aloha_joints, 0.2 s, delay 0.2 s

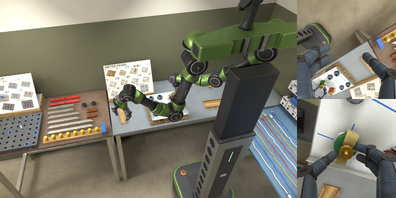R joints -44 32 44 13 -113 20, 417 141 116, 1 1 -100, 90 43 1, 37, tips 0 -28 146, 12 26 146, -12 27 147. L joints 86 8 126 24 -100 153, 152 636 379, 0 0 -100, 67 74 0, 64, tips 0 41 145, 12 -40 146, -12 -40 146. Torso joints 836. Base. Camera -834 703 1423, 71 -17 -68, -25 -97 -2
[1.508, 0.138, 2.205, 0.418, -1.746, 2.669, 0.51, 0.000, 0.041, 0.145, 0.012, -0.040, 0.146, -0.012, -0.040, 0.146, -0.772, 0.564, 0.761, 0.232, -1.970, 0.343, 0.29, 0.000, -0.028, 0.146, 0.012, 0.026, 0.146, -0.012, 0.027, 0.147, 0.836, 0.000, 0.000, 0.000]

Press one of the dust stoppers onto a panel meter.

[1.508, 0.137, 2.207, 0.418, -1.747, 2.669, 0.51, 0.000, 0.041, 0.145, 0.012, -0.040, 0.147, -0.012, -0.040, 0.146, -0.892, 0.540, 0.797, -0.364, -1.933, -0.569, 0.30, 0.000, -0.028, 0.146, 0.012, 0.026, 0.146, -0.012, 0.027, 0.146, 0.836, 0.000, 0.000, 0.000]
